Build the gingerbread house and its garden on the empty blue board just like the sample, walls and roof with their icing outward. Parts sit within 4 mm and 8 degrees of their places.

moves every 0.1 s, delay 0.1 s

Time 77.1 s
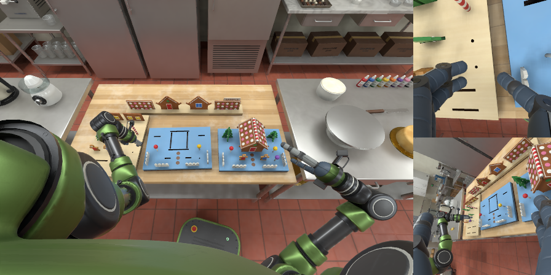C559 R570632316444536574560580506126t500425646i512574647m488574647e547656227 L396707367485597519596519480039t500529645i512473646m488473646e433652287

L459501499494463489500
L461503499494465489500
L466506498495469491500
L472510499496474492500
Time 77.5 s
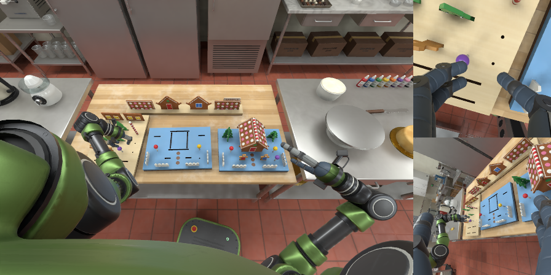C559 R570632316444536574560580506126t500425646i512574647m488574647e547656227 L382708367493600506598506521039t500529645i512473646m488473646e423647293

L480514498497481495500
L488516498498487497500
L494512499
L498506499
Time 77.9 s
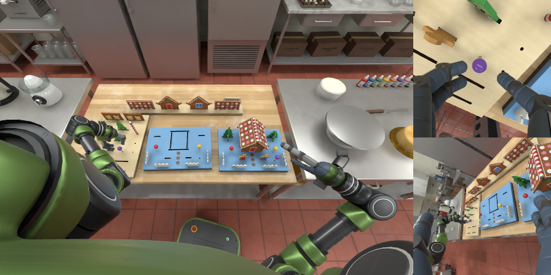C559 R570632316444536574560580506126t500425646i512574647m488574647e548656227 L375712367500600500590500544039t500529645i512473646m488473646e417644296

L500501499501499500500
hold
hold
hold
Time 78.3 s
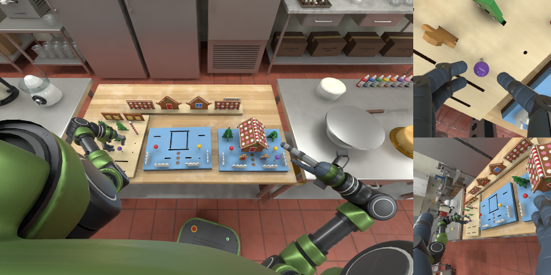C559 R570632316444536574560580506126t500425646i512574647m488574647e547656227 L374714367500600500588500547039t500529645i512473646m488473646e416644296

hold
hold
hold
L502499499
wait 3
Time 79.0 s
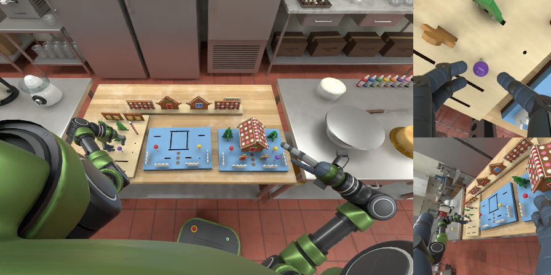C559 R570632316444536574560580506126t500425646i512574647m488574647e547656227 L374714367500600501588500547039t500529645i512473646m488473646e417644296

L500505498
L500512498499500501500
L500517498
L501516499
L501511499
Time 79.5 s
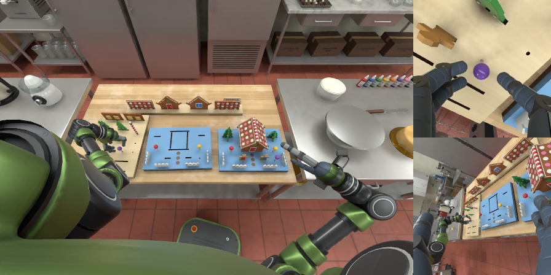C559 R570632316444536574560580506126t500425646i512574647m488574647e547656227 L374717367500600500588501547039t500529645i512473646m488473646e416644296

hold
hold
Lt500496500i500504500m500504500
Lt500495500m500505500
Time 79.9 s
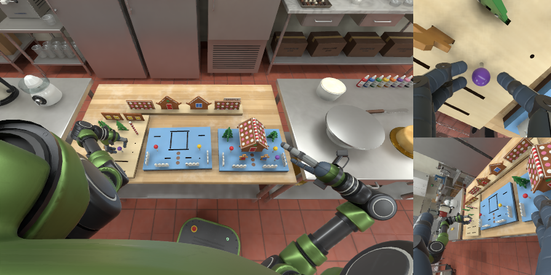C559 R570632316444536574560580506126t500425646i512574647m488574647e547656227 L374720367499600500588501547039t500529645i512473646m488473646e416643297

Li500504500
Lt500495500i500504500m500505500
Lt500495500i500504500m500505500
Lt500495500i500504500m500505500
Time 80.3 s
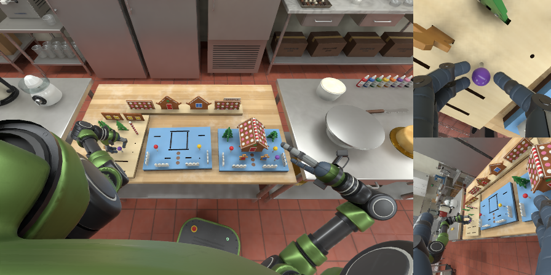C559 R570632316444536574560580506126t500425646i512574647m488574647e547656227 L374720367499600500588501547029t500523645i512477646m488478646e416643297

Lt500495500i500504500m500505500
Lt500495500i500504500m500505500
Lt500501500i500504500m500500501
Lt500501500i500501500m500499500
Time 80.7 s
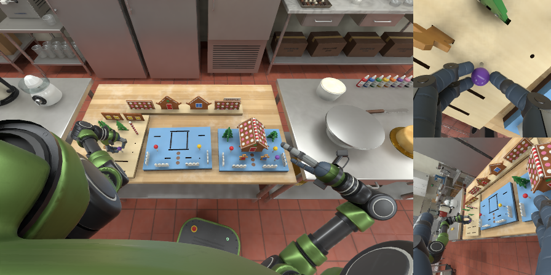C559 R570632316444536574560580506126t500425646i512574647m488574647e547656227 L374720367499600500588501547019t500518646i512481646m488482647e416643297

Lt500493498i500503499m500505498
Lt500487496i500506498m500509497
L501498499t500489496
L501493499t500489496i500508497m500509497
